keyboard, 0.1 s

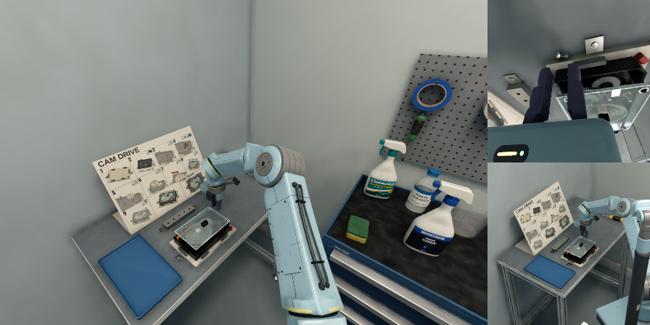R -104 627 665, 0 100 0, 76 0 -65, 20. Base. Camera 683, 0 53 85, 100 0 0

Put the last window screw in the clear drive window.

-
